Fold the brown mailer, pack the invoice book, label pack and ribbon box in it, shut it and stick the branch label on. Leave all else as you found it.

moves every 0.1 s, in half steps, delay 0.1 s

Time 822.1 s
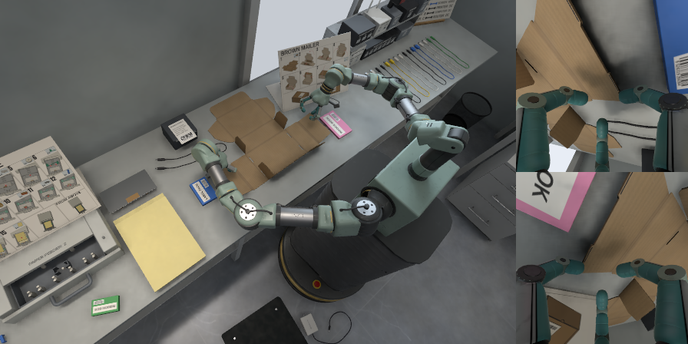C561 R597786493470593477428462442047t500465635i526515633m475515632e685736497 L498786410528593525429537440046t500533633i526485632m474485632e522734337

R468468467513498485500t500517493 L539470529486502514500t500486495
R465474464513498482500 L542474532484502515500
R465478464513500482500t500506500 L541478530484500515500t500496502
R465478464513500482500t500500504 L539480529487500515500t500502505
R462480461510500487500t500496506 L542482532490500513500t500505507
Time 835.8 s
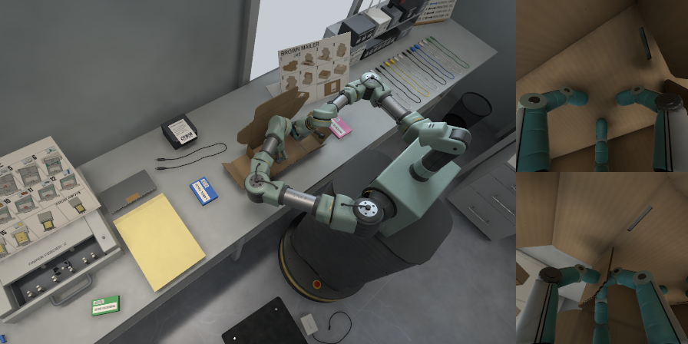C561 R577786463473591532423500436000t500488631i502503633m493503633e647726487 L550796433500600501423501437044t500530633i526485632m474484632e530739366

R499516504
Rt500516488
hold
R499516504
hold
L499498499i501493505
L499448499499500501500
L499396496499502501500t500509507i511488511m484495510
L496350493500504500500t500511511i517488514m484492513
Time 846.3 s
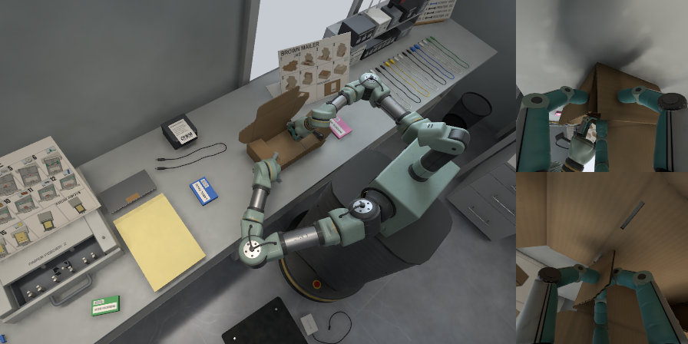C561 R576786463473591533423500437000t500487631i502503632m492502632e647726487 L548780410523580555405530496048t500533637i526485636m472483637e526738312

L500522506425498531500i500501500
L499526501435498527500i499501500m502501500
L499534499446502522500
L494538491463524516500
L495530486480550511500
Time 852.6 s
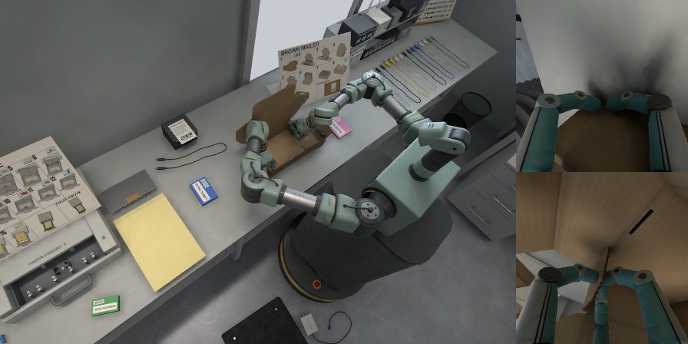C561 R579784464474591532422500438001t500487632i503502633m492503633e649725488 L544795408526590464412538530013t500516629i512496628m488492629e525726361

L511538492487498487500
L513544490486498486500
L511546489485498484500i499497501
hold
Lt500501502i500497501
hold
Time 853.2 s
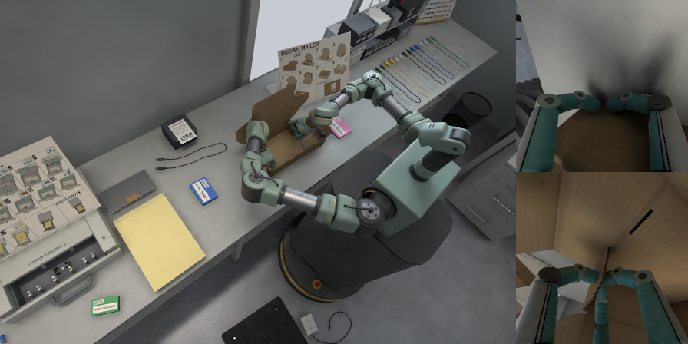C561 R579784464474591532422499438001t500487632i503502633m492503633e649725488 L544795408526590464412538530013t500516629i513495629m488492629e525726361

hold
R500502497t500502499i497498498m504498498 L507524493492500489500t500500501i499499500m500500501
Rt500501500i499500500m501500500 L503506497499500493500t500501500i500501500m501500500
R501502496499502499500t500498500i501501500m499501500 L503494500501500496500t500502500i501500500m499499500
R501500496500502500500t500497500i502501500m498501500 L501482501503498497500t500503500i502499500m497499500
Rt500496499i503502499m497502499 L501476501503498497500t500504500i503498500m496498500
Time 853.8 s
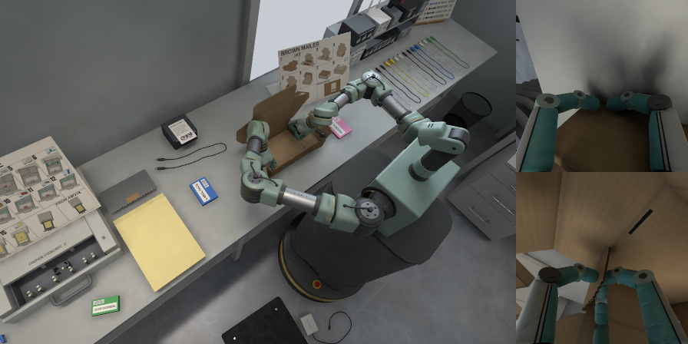C561 R579785464475591532422500438003t500486632i504503634m491504634e649725488 L544795408525590465412536531014t500517629i514495629m488492630e525726360

Rt500492500i510506499m492505499 L501470499t500509503i508494501m492496501
Rt500485500i518510499m486509499 L503472497t500512502i510492502m490495502
R504488499499500499500t500486502i519510500m485509500 L504470499503500500500t500509503i509493503m491495502
R506446500486500488500t500492501 L504440501517500514500t500504501i506495502
R516402502475496480500 L506404506534500526500m497498501
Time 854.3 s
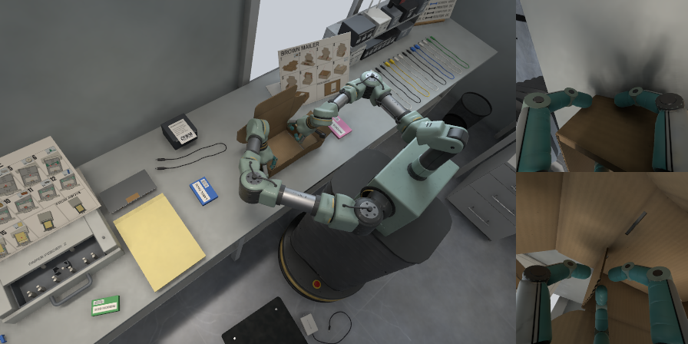C561 R579785463475591532421500439033t500472633i519511632m479511633e648725488 L544791408526591467412536531038t500529631i523488631m478487631e524724358

R554384501478478474500 L510374519546500536500m498499501
R598394491488456476500t500501499i501501500 L518368536549500539500t500504502i505496505m494497505
R629428475497436477500 L526390570539500532500t500508509i509494512m491495512
R638464455503426480500 L534424601528500523500t500511512
R614518434504430482500 L537472618518500513500i508496509m492496509
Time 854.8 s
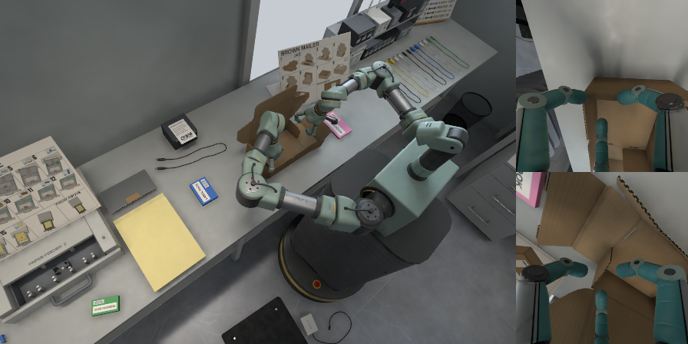C561 R589768462484597520432504426044t500470633i526515633m474514633e656712492 L545771413507599491408510537052t500533635i530483637m470483637e522713351

R583564422503440483500 L534516615513500510500i504498504
R548590434502458487500 L524566582t500503503
R525590456 L514602545t500501500
R512564478500490497500 L507610516t500502500
L504600501
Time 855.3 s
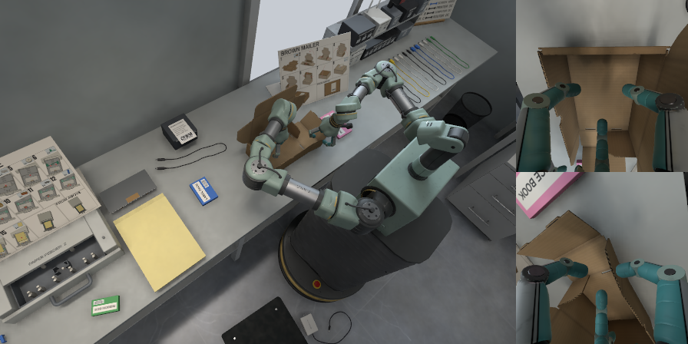C561 R605777451486598516464510407044t500470632i526515633m474514633e659716493 L550775432500600499407500538070t500542646i538478646m462479646e527716366

L504578499
L503562497
L501546499
L501534499
L501526499
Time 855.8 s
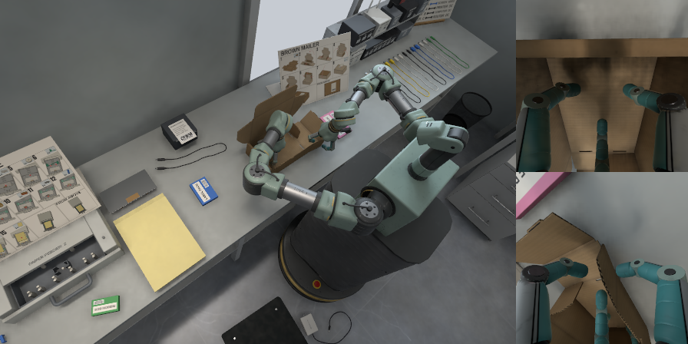C561 R605782450486598516465510407044t500470632i526515633m474514633e659719493 L550789433500600499407500538070t500543645i538478646m462479646e527726367

L501522499
L501520499
L500526497
Lm500499500
Li499500501
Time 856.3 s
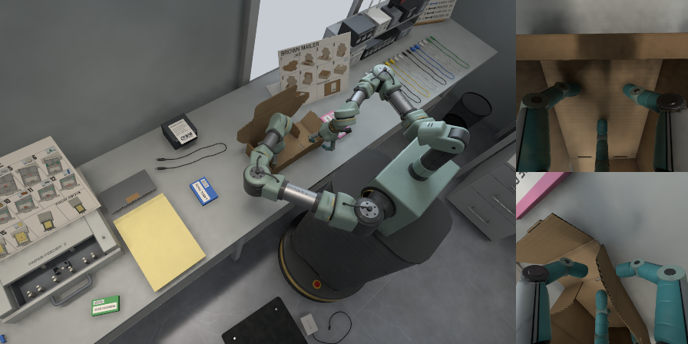C561 R605781450486598516465510407044t500470632i526515633m474514633e659719493 L550793433500600500407500538070t500543645i538479645m463479645e528728367

R499500501 Li498500501
Lm500499501
L500524497500500500500
Lt500501501m499500502
R499498501500498500500 Li497500502
R493500513500486500500
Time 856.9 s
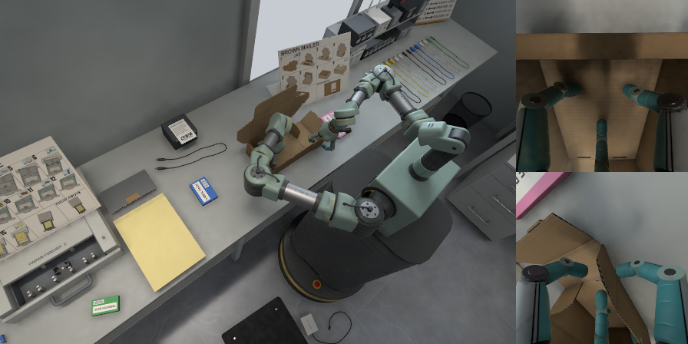C561 R605782450486598516465510407044t500470632i526515633m474514633e659719493 L550793433500600500407500537070t500542645i539478644m463478644e528728367

R486502525500474500500 Lm499500502
R478502532501462501500 Lm499500502
R476500529501458501500 Lt500502501i496501502
R473498524503454503500 L501526496
R471498519503452503500
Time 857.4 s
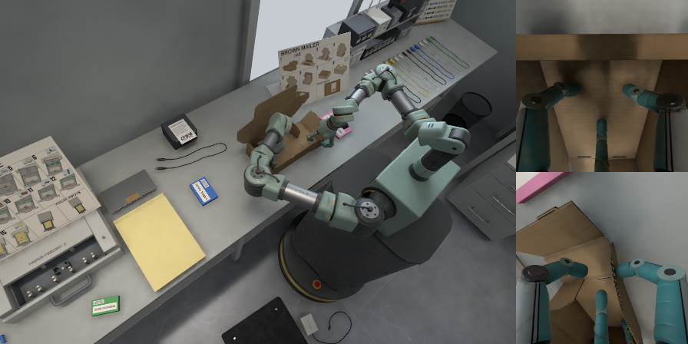C561 R603782453484598514480511403044t500470632i526515633m474514633e662719494 L550793433500600500407500537070t500542645i538478645m463478645e528728367

R469498517503450506500 Lm498500502
R464498515503448506500
R462496509503446506500e506492503 Li495500502
R459496507503446506500e499492501
R456494501501444507500i499499499e497494500 Lt500502500
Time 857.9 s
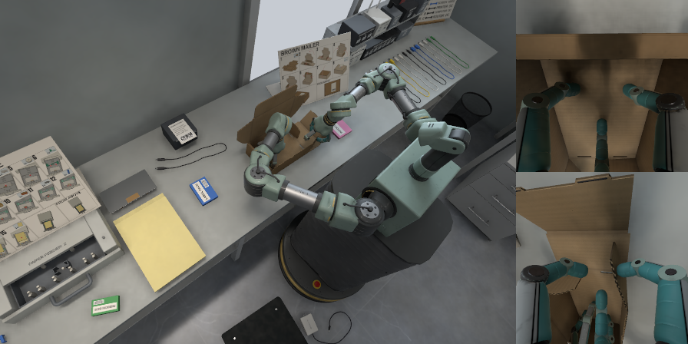C561 R597782456477597509512512401045t500470632i527516633m474514633e664718495 L550793433500600500407500537070t500543646i538479645m463479645e528728367

R453492495501442510500i498499499e494498500
R453490489501438513500e497500500
R452488482501436518500 Lt500502500
R455488477500436523500i497499499 Li494500501
R458488471495436524500 Lm497499501
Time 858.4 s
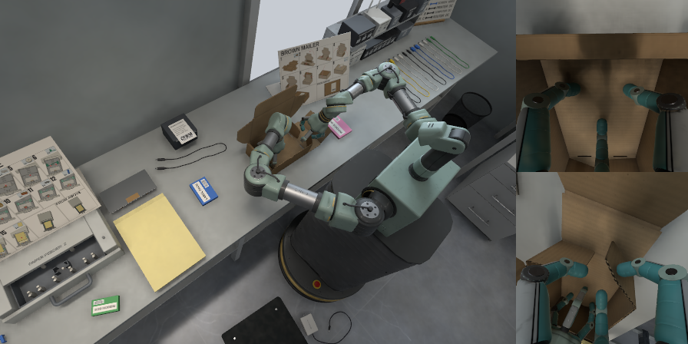C561 R588781455469595500547515413045t500470632i527515633m474514633e664717495 L550793433501600500407501538070t500543645i538479646m463479646e528728367

R464488466494436525500
R467488460493436524500i496499499
R471488456491436523500
R477488453490436521500 Li493500501
R484492449490436518500
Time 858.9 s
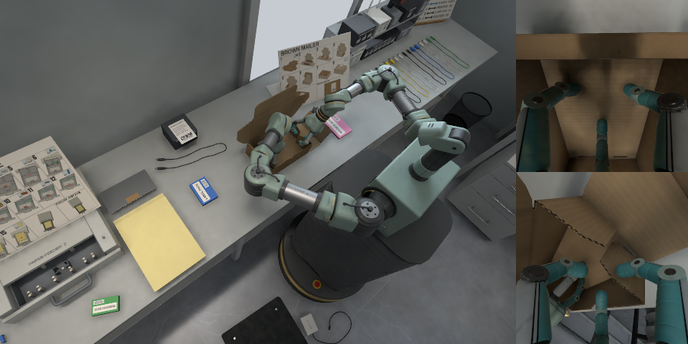C561 R581778449459589482576522439044t500470632i526515633m474514633e665721495 L550793433501600499407501538070t500544645i538479646m463479645e528728367

R489494449491438511500
R496496448494440506500 Lm497498502
R499496450497446503500 Lt500501501i493499501
R502498456499460501500i499500500 Lm496498502
R502498462499474501500
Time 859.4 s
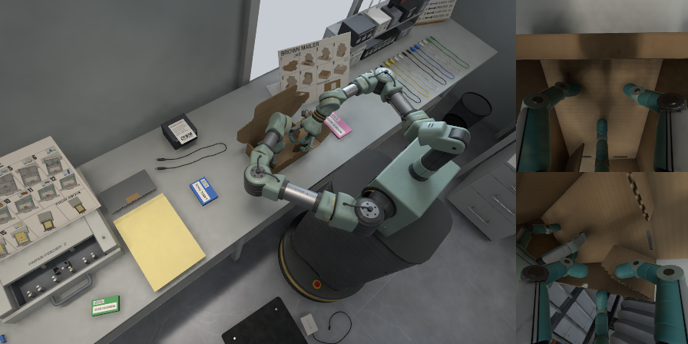C561 R579777440463585463591526469043t500470632i525514632m474514633e662723494 L550793433501600499407501538070t500544645i538479646m463479645e528728367

R503500469
R505500476i500501500 Li492500501
Lt500501500
hold
Li492500500
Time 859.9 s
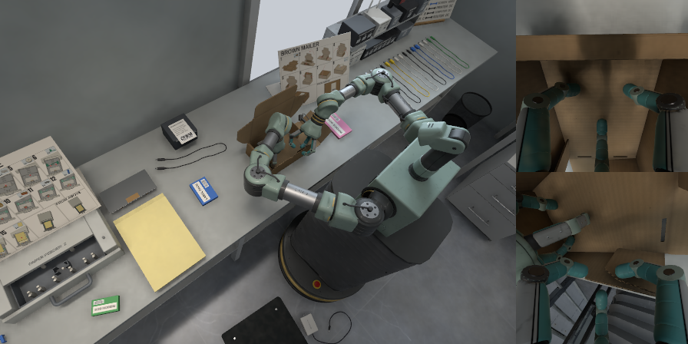C561 R580777433468585457595527482043t500470632i525515632m474514633e659724493 L550793433500600500407501538070t500543646i538478646m463479645e528728367

Ri500501500
hold
R500500500
R497500514500504500500
R495498532500512500500i500501501
R494498554500534500500i500501501 Li491500501
R498494566501556499500 Lm496498502
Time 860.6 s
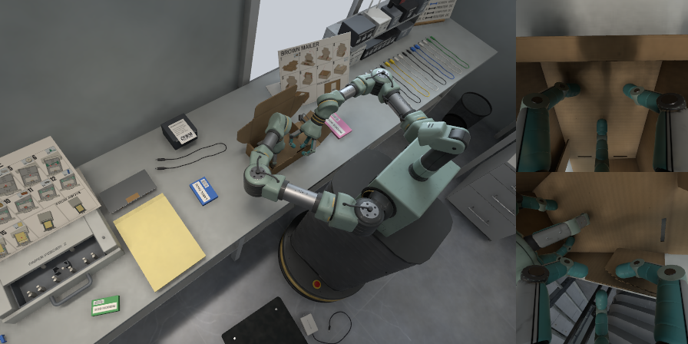C561 R580777434467585458594527481044t500470632i526515632m474514633e660724493 L550793433501600500407501538070t500543645i538478645m463479645e528728367

R505496571504572493500
R512496567509578486500
R519494560512578480500e507458504
R522492551512572478500 Li491501500
R523482541510562479500
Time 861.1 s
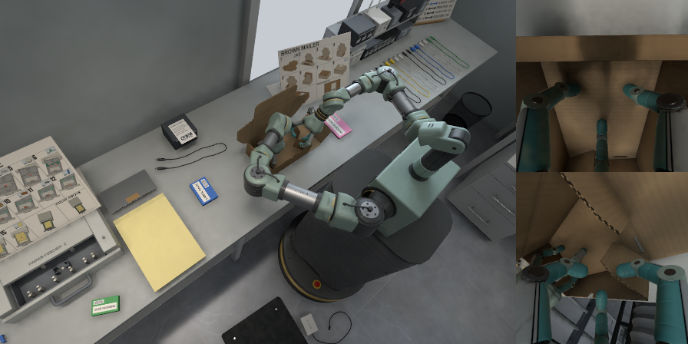C561 R580777447458588476580523445044t500470632i526516633m474514633e665721495 L550793433501600500407501538070t500543645i538478645m463479645e528728367

R522470531506550483500
R517454520504534487500
R513446513503522492500
R507456504
hold
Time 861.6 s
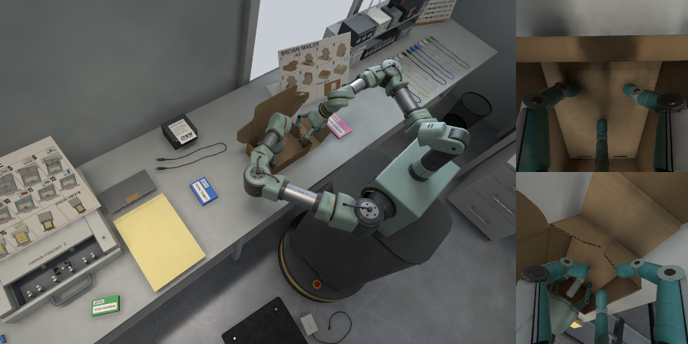C561 R584772453463593493561519423044t500470632i526516633m474514633e665712495 L550793433501600500407501538070t500543645i538478645m463479645e528728367

hold
R500496500
Li490501500
hold
R503498503497504500500t500497501i503501501m497502501
R515494513489524497500t500494507i510505511m490506511
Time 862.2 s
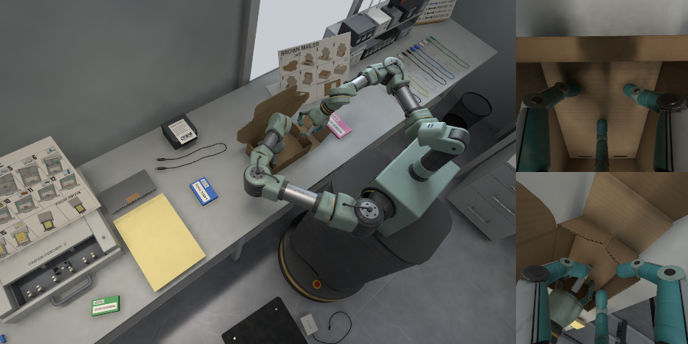C561 R585768453464593494560518422044t500470632i526516633m474514633e665710495 L550793433501600500407501538070t500543645i538478645m463479645e527728367

R534490526479548493500t500487513i508504511m492505511 Li490501501
R548484535469568488500i508505510m492505510 Lt500500501
R556482540465580487500i504502504 Lm496498501
R556482543462584487500
R557484545462584487500
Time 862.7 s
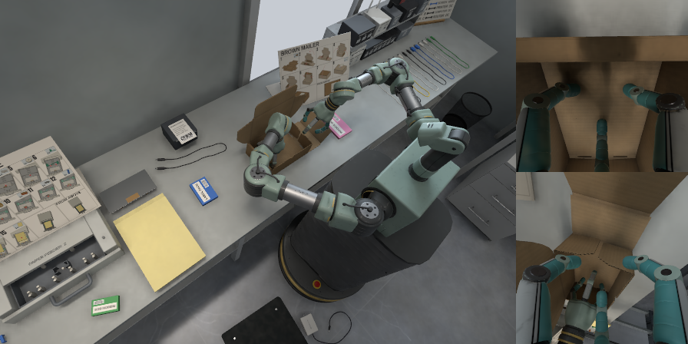C561 R590766457466594492536505407069t500457646i536521645m463521645e671711497 L550793433501600500407501538070t500543646i538478646m463478646e528728367

R555486547462584487500 Lt500500499i490502500
R552490550462584487500
R546494553462584487500
R542498557462584487500 Lm496498502
R539502560462584487500e558516502
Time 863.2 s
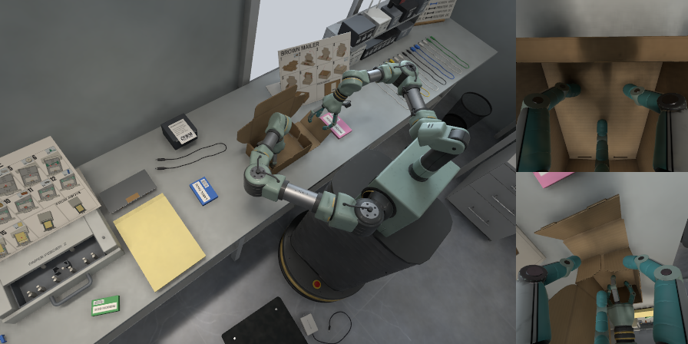C561 R601764467468594486476478406070t500457645i537521645m462521646e685715499 L550793433501600499407501538070t500543645i537478645m462479645e528728367

R537510561462582487500
R532528558462574492500 Lm497498502
R529550553462562501500 Lt500500501
R522572537466542508500
R514578523474522514500
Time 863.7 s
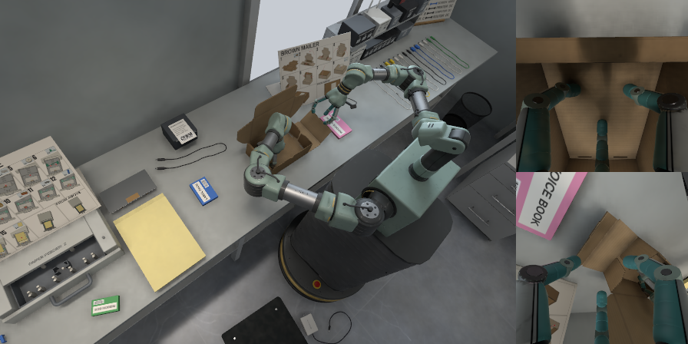C561 R608769478465591479434460436070t500457645i537521645m462521646e696721499 L550793433501600499407501538070t500543645i537478645m462479645e528728367

R507562510484508513500 Lm497498502
hold
hold
R500504500499500501500
hold
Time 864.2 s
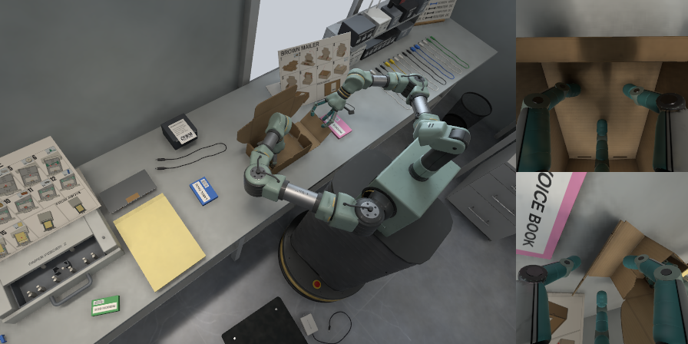C561 R609778480458587473433450444070t500457645i537521645m462521646e704730497 L550793433500600500407501537070t500543646i537478645m462478645e528728367

hold
R486524491493498510500 Lm498498502
R473546481487498518500 Li491502500
R459556470483498522500
R454548464484498521500
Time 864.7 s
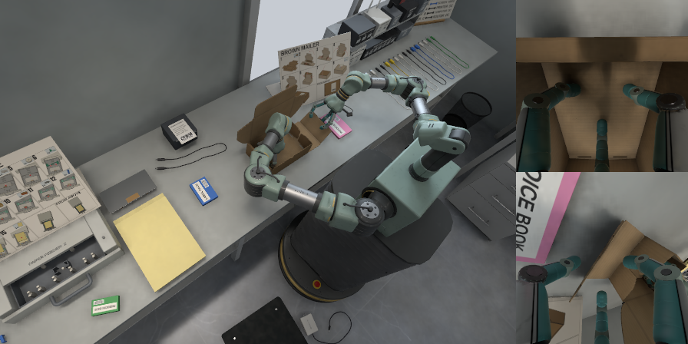C561 R607781478454583469436445446070t500457645i537521645m462521646e704732497 L550793433501600500407501537070t500543646i537478645m462478645e528728367

R451530461487498515500
R451516461
R454502464494500506500
R457494467
R468484476
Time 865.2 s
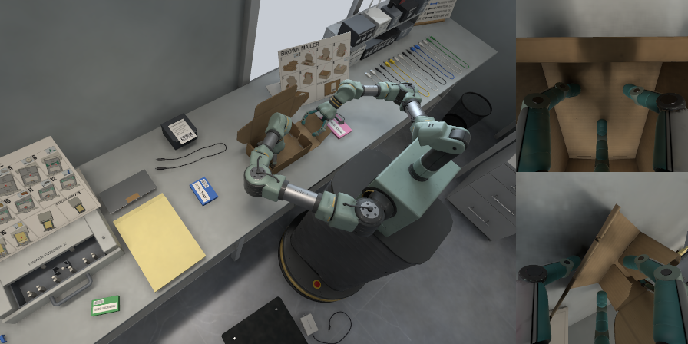C561 R598786471447577463442436450070t500456645i537521645m462521646e700741495 L550793433501600500407501537070t500543646i537478645m462478645e528728367

R476476481
R483470486t500503500
R483466486t500505500
R480460483t500507500
R478458480501498501500t500509499
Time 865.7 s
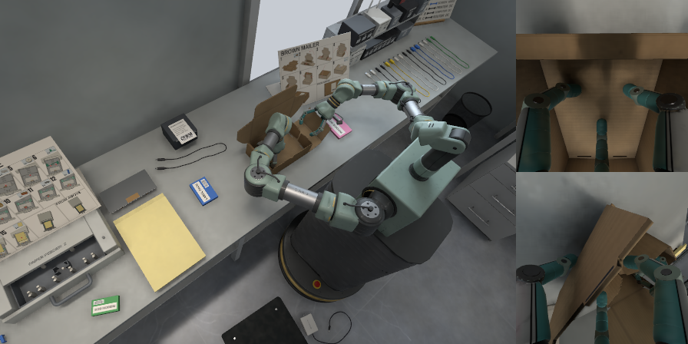C561 R595783469447577463442436450074t500452646i537521645m462521646e696740496 L550793433500600500407500537069t500543646i536479645m464479645e527728367

R472456477503500497500t500510499 Li493501501
R466460471509500492500t500511499
R461464468516500479500t500508499 Lm496497502
R457470464526502466500 Li494500501
R451478461535502455500
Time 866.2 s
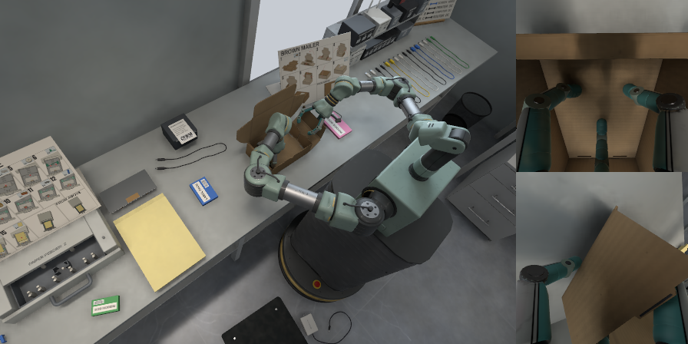C561 R590775465452581467438442447069t500459645i537521645m462521646e688735497 L550793433501600500407500537068t500543646i536479645m464479645e528728367

R447484460542504448500e333394478 Lt500500499i495500501m495497502
R447492460545504445500t500503500
R450498463545504448500
R457504467542504451500t500502500 Lt500500501i496500501
R464506474535504458500 Lt500500501
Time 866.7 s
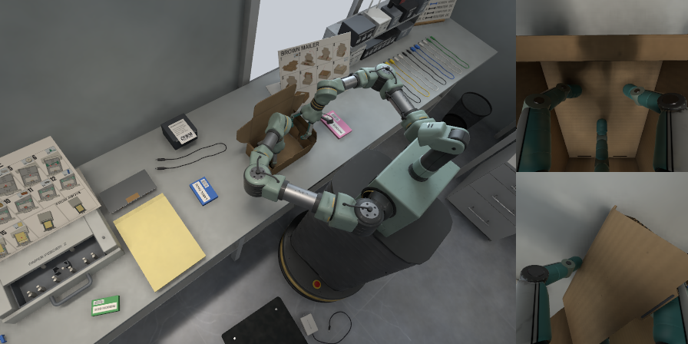C561 R582773459477597488425475439069t500459645i537522645m462521646e660718493 L550793433501600500407501537068t500543645i535479645m463479645e527728367

R476504484524502471500t500501500 Li497500501
Li498500501m495498502
R503496503504500499500
R517490512496500507500t500500499 Lt500501500
R532480524487500518500 Li499500502
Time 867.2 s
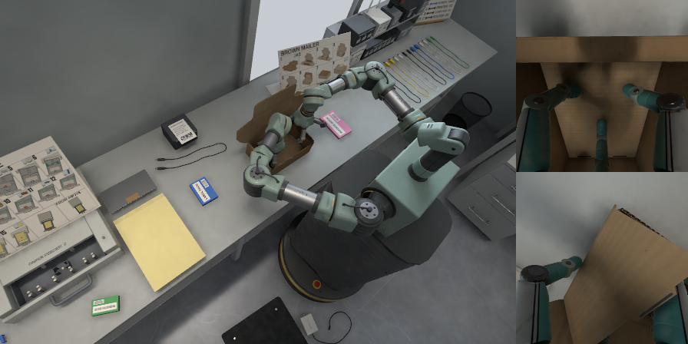C561 R578774456495600503422498438069t500459646i537522645m462521646e643709485 L550793433501600500407501537068t500542645i535478645m463478645e527728367

R545470535481498524500
R557454545476498529500 Li500500502
R567440552473498535500t500500501
R578430560468498539500 Li501500502
R588428568464496543500t500503496i496498495m504498495 Lm494498502
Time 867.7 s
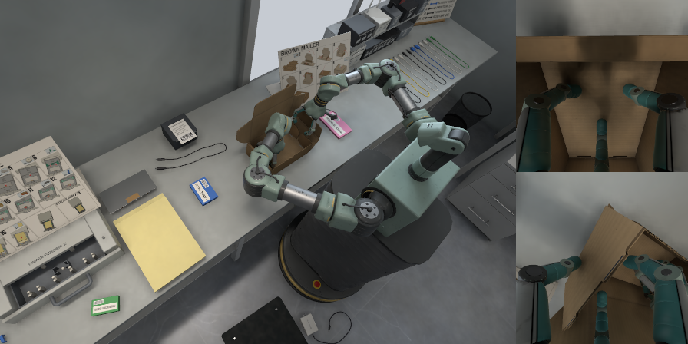C561 R587767462479597490424477439070t500458645i537522645m462521646e661712494 L550793433501600500407501537068t500543645i535479645m463478645e527728367

R599440576461496549500t500508492i489494487m510494487 Li502500502
R604460578460492553500t500511488m510495488 Lt500501501i502499502
R591490562475478552500t500510493i497498499m503499499
R570514538495462552500t500508497i491495498m509495498 Li503499502
R546536513515448550500t500496502i499499498m502499498
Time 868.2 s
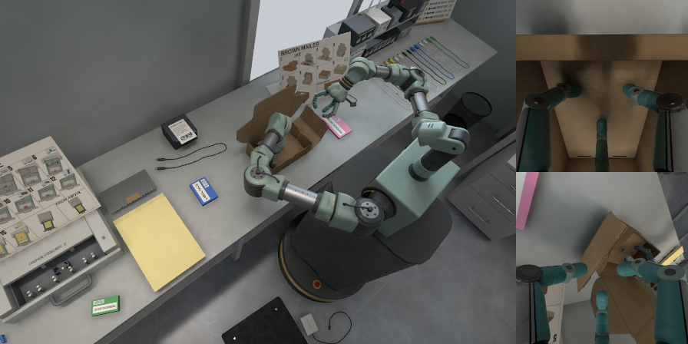C561 R604758475451581467442442443048t500470635i528516636m472517637e698722499 L550793433501600500407500537068t500543646i536479645m464479645e527728367

R533548496528440548500t500496499m501499495 Lm493498502
R524556488535436547500t500499497m498501497 Li503498502
R523558483539436549500 Lt500501500i504498502
R523560483539434549500 Lm492498502
R523558483538436547500
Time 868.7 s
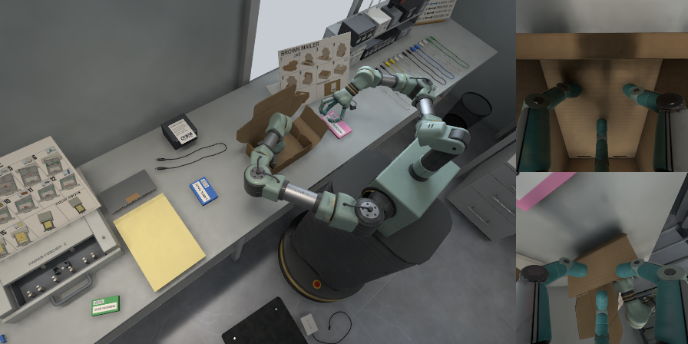C561 R610767474442570460488443419044t500470633i526515632m474515632e713731495 L550793433500600500407500537068t500543646i536479645m464479645e527728367

R519550485532444541500 Li505498502
R514540489525454534500
R509524492517470523500
Lm491497501
R500504497 Li506497502
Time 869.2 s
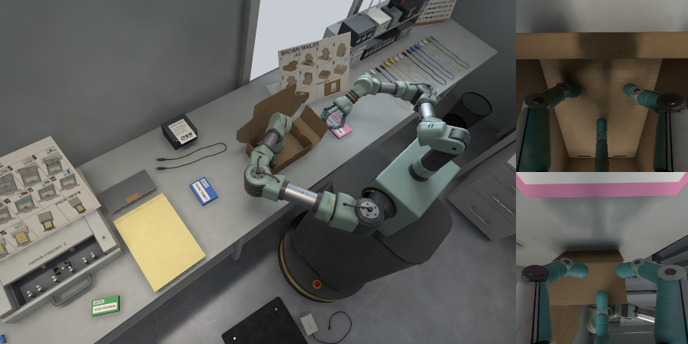C561 R613775472440564453527461412044t500470633i526515632m474515632e718737493 L550793433501600500407501537068t500543646i536479645m464479645e527728367

Lm490497501
hold
Li506497503
Lm490498502
Li507497503
R497498497 Lm489498502
R496498496
hold
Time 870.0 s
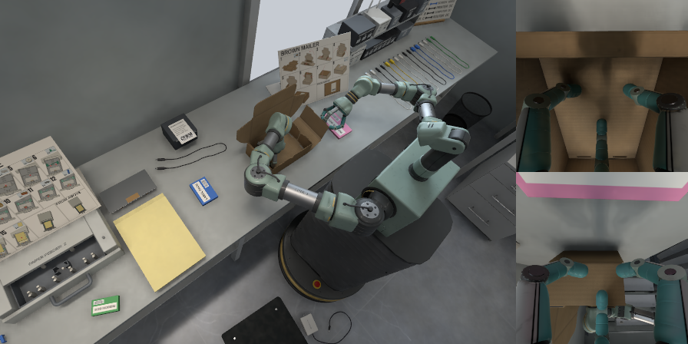C561 R613776472439564452529462412044t500470633i526515632m474515632e719738492 L550793433500600500407500537068t500543645i536479645m464478645e528728367

Li508497502
hold
L500526494
Li509496502m489498502
hold
R492502491
R478506480e480500505
R461508466e463506508 Li509496503
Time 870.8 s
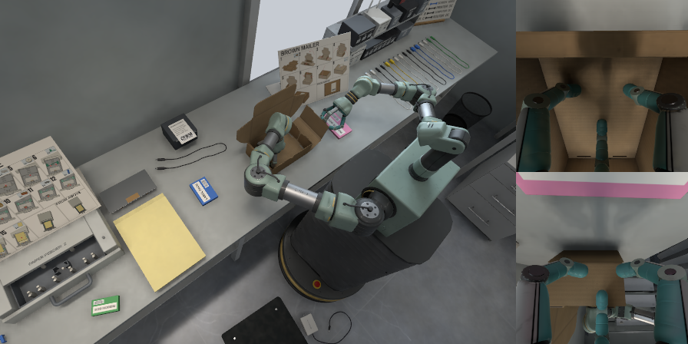C561 R613776471439564452529462412044t500470633i526515632m474515632e718738492 L550793433500600500407500537069t500543645i536479645m463478645e528728367

R447506454 Li510496503
R439504445
R437500441
R437498441 Lm490498502
R440494444
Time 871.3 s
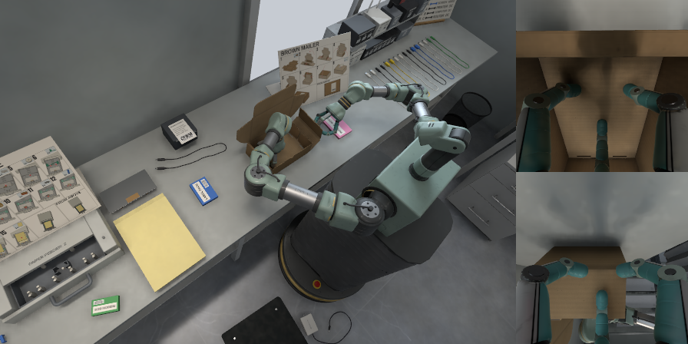C561 R603777462440564452529462412044t500470633i526515632m474515632e710740494 L550793433501600500407501537070t500543645i537479645m462478645e528728367

R444496445m500500501
R451496450
R457498456503502497500 Lt500500501i511495502
R465500464504502496500m500501501 Lt500500501
R474500470510500487500 Lt500500501
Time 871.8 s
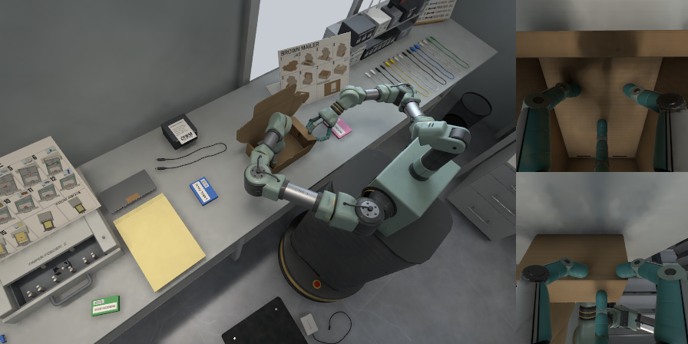C561 R593777453440564453528462412044t500470633i526515632m474514633e698742495 L550793433501600500407501537070t500543646i537479645m462478645e528728367

R481502477516500479500 Lt500501500
R485502481523500469500
R489504486530500462500m501501500
R492508489535500455500 Li512495503
R494510491537498450500
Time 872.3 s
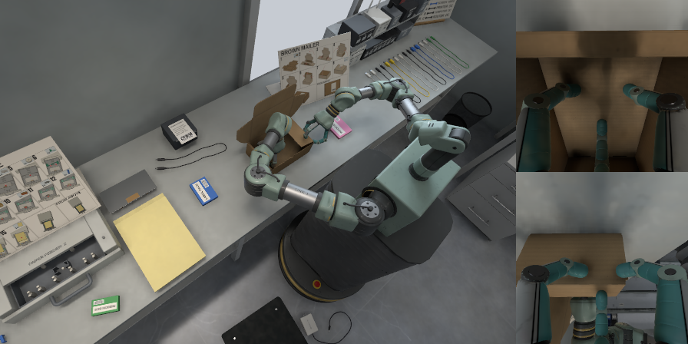C561 R591777450451578461523469408044t500470633i526515632m473515633e687737497 L550793434501600500407500537070t500543646i537479645m462478645e528728367

R496512493538498444500 Lm491498503
R497514494536496443500m502501500
R497516494532496441500 Li512495502m491498502
R499520496525496440500 Lt500499500
R499524496515496441500 Li512495502
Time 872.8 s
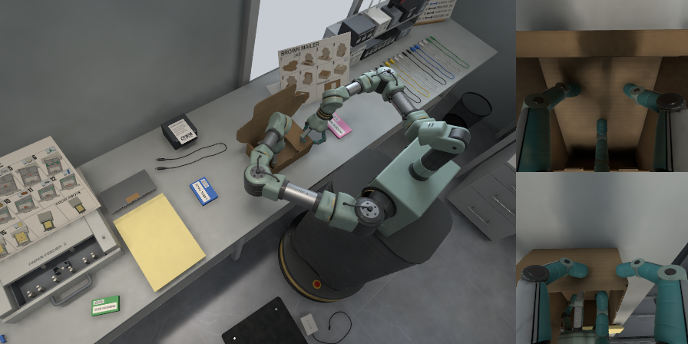C561 R591781449483596480516483403044t500470633i526515632m474516632e665723495 L550793434501600500407501538070t500544646i537479646m463478646e528728367

R500528497505496445500
R500532497492498452500m501499501
R503534497482498462500
R503536497474500470500
R506540500469500474500m502498500
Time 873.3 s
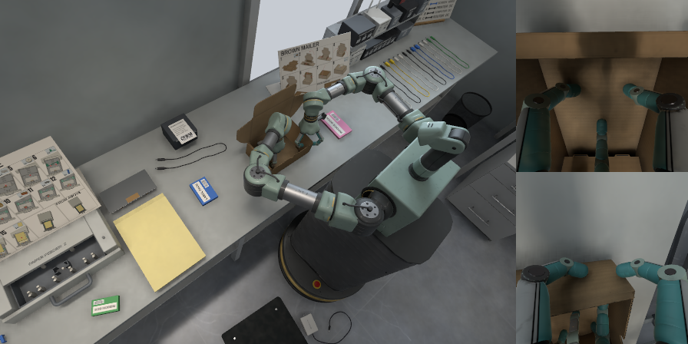C561 R592786449515597480512478403045t500470633i526515632m474516633e648718488 L550793434501600500407501538070t500543646i537478646m463478646e528728367

R504534501473500478500t500506500i496498500m501499499 Lm491499501
Rm499499500 Li513496502
R504514501i496498500
Rt500504500i496498500m500498500
Ri496498500 Lt500500499
